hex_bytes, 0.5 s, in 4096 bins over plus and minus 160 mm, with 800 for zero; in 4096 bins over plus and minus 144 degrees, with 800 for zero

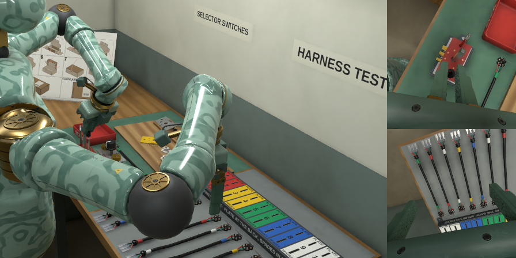R 46 530 853, 0 100 0, -48 0 87, 110. L -281 631 1349, -39 85 35, 68 1 73, 12. Base. Camera 764, 3 41 91, 100 -6 0

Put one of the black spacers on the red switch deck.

8008008008008008000006857FEA50800800800EC7800800800
